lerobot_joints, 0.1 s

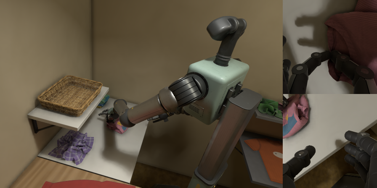R joints -22 14 -18 107 -12 -33 130, 440 -85 874, 64 37 -67, 9 -90 -42, 50, tips 0 -34 145, 23 33 147, 0 33 146, -23 33 147. L joints 38 18 -59 59 -25 -52 91, 666 167 831, 45 12 -88, -85 -23 -47, 0, tips 0 9 146, 23 -78 145, 0 -4 147, -23 -78 145. Torso joints 925. Base. Camera -250 872 1833, 56 -64 -53, -69 -71 13
{"right_j1.pos": -22.4, "right_j2.pos": 14.3, "right_j3.pos": -18.1, "right_j4.pos": 107.4, "right_j5.pos": -11.7, "right_j6.pos": -32.8, "right_j7.pos": 129.8, "right_grip.pos": 39, "right_thumb_x.pos": 0.0, "right_thumb_y.pos": -34.2, "right_thumb_z.pos": 145.0, "right_index_x.pos": 23.0, "right_index_y.pos": 32.9, "right_index_z.pos": 146.6, "right_middle_x.pos": 0.0, "right_middle_y.pos": 33.0, "right_middle_z.pos": 146.4, "right_ring_x.pos": -23.0, "right_ring_y.pos": 33.1, "right_ring_z.pos": 146.5, "left_j1.pos": 38.4, "left_j2.pos": 18.5, "left_j3.pos": -59.0, "left_j4.pos": 58.9, "left_j5.pos": -25.4, "left_j6.pos": -52.1, "left_j7.pos": 91.3, "left_grip.pos": 0, "left_thumb_x.pos": 0.0, "left_thumb_y.pos": 9.0, "left_thumb_z.pos": 145.9, "left_index_x.pos": 23.0, "left_index_y.pos": -77.7, "left_index_z.pos": 145.0, "left_middle_x.pos": 0.0, "left_middle_y.pos": -4.2, "left_middle_z.pos": 146.9, "left_ring_x.pos": -23.0, "left_ring_y.pos": -77.6, "left_ring_z.pos": 145.3, "t1.pos": 924.9, "forward.pos": 0.0, "left.pos": 0.0, "turn_left.pos": 0.0}

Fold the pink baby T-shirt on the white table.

{"right_j1.pos": -19.5, "right_j2.pos": 17.1, "right_j3.pos": -18.5, "right_j4.pos": 107.2, "right_j5.pos": -14.5, "right_j6.pos": -34.9, "right_j7.pos": 127.3, "right_grip.pos": 39, "right_thumb_x.pos": 0.0, "right_thumb_y.pos": -34.7, "right_thumb_z.pos": 145.0, "right_index_x.pos": 23.0, "right_index_y.pos": 33.3, "right_index_z.pos": 146.7, "right_middle_x.pos": 0.0, "right_middle_y.pos": 32.5, "right_middle_z.pos": 146.8, "right_ring_x.pos": -23.0, "right_ring_y.pos": 32.6, "right_ring_z.pos": 146.9, "left_j1.pos": 39.5, "left_j2.pos": 18.8, "left_j3.pos": -61.9, "left_j4.pos": 56.9, "left_j5.pos": -21.1, "left_j6.pos": -49.2, "left_j7.pos": 89.1, "left_grip.pos": 0, "left_thumb_x.pos": 0.0, "left_thumb_y.pos": -21.8, "left_thumb_z.pos": 126.5, "left_index_x.pos": 23.0, "left_index_y.pos": -78.2, "left_index_z.pos": 145.2, "left_middle_x.pos": 0.0, "left_middle_y.pos": 37.4, "left_middle_z.pos": 114.7, "left_ring_x.pos": -23.0, "left_ring_y.pos": -78.3, "left_ring_z.pos": 145.0, "t1.pos": 924.9, "forward.pos": 0.1, "left.pos": 0.1, "turn_left.pos": 0.0}
